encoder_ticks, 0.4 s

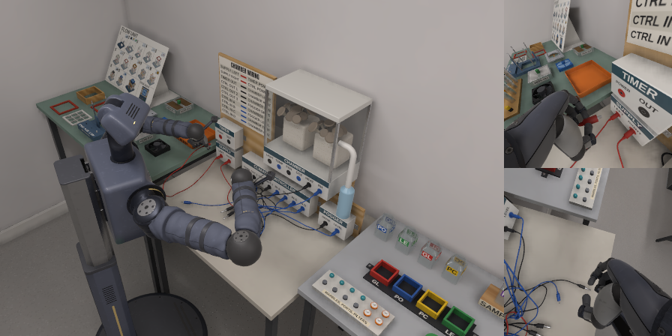R joints 112 63 -106 132 -88 83 -16, 414 -201 1030, 18 60 -78, 0 -79 -61, 9, tips 18 30 106, 18 64 108, 7 43 74, -10 40 66, -22 39 60. L joints 49 60 -56 122 -148 115 -34, 492 370 958, 42 1 -91, 8 -100 3, 1, tips 18 -35 106, 18 -57 107, 7 -46 61, -10 -44 55, -23 -43 49. Torso joints 703. Base. Camera -142 -1209 2133, 39 69 -61, 88 -48 1
3326,2767,838,3549,1051,2990,1865,9,18,30,106,18,64,108,7,43,74,-10,40,66,-22,39,60,2610,2736,1411,3438,368,3358,1663,1,18,-35,106,18,-57,107,7,-46,61,-10,-44,55,-23,-43,49,703,0,0,2048

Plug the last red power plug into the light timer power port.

3327,2768,839,3550,1052,2990,1865,9,17,30,106,17,64,108,7,43,74,-10,40,66,-21,39,59,2803,2700,1205,3257,441,3320,1741,0,20,-55,93,23,-38,94,7,-45,62,-10,-44,55,-22,-42,50,702,0,0,2048
